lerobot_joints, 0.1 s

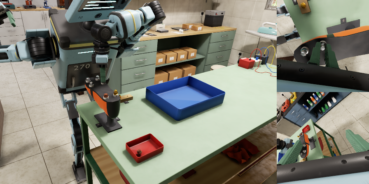R joints 150 114 -28 137 -53 100 59, 202 -403 1181, 86 8 -51, -16 -90 -40, 110. L joints 158 5 -105 100 -56 75 150, 404 -45 975, 1 0 -100, 90 -44 1, 13. Torso joints 323. Base. Camera 1220 -382 1354, -75 49 -45, 53 85 4
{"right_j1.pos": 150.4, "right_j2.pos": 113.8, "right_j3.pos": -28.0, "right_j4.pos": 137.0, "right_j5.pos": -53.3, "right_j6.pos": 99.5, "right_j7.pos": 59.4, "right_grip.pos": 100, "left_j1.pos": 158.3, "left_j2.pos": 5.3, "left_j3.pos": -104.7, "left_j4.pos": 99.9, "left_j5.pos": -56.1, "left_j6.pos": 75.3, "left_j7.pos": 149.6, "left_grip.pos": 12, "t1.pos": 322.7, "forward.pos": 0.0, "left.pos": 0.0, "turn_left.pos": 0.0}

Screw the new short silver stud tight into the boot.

{"right_j1.pos": 150.4, "right_j2.pos": 113.8, "right_j3.pos": -28.1, "right_j4.pos": 137.0, "right_j5.pos": -53.4, "right_j6.pos": 99.5, "right_j7.pos": 59.4, "right_grip.pos": 100, "left_j1.pos": 157.7, "left_j2.pos": 5.5, "left_j3.pos": -104.1, "left_j4.pos": 99.8, "left_j5.pos": -56.7, "left_j6.pos": 75.8, "left_j7.pos": 146.3, "left_grip.pos": 0, "t1.pos": 322.7, "forward.pos": 0.0, "left.pos": -0.1, "turn_left.pos": 0.0}
